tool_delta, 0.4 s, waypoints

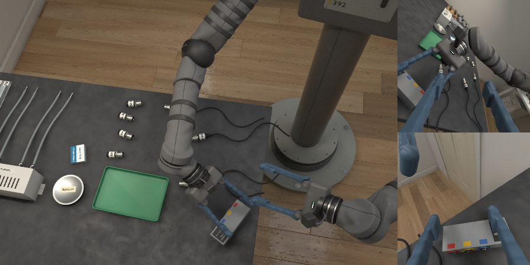R 32 1103 274, 64 57 -51, -62 1 -78, 90. L 94 969 323, -84 30 46, 24 -56 79, 74. Camera 1167, -6 90 44, 100 7 0

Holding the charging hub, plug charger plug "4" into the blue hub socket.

R500500499499500501500 L510470508511517477500
